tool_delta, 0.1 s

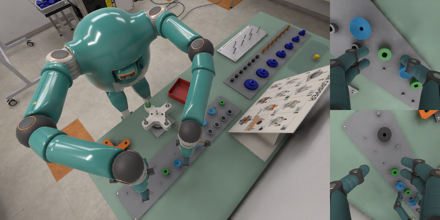R -102 626 76, 1 100 0, -22 0 98, 54, tips 0 -36 145, 12 35 146, -12 35 146. L 52 713 197, 0 100 0, -8 0 -100, 54, tips 0 36 146, 12 -35 147, -12 -35 147. Base. Camera 756, -4 87 50, 100 5 0

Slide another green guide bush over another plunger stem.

R500500500500500500501i500500500m500500500 L500500501500500500498t500496500i500504500m500504500 B500500500
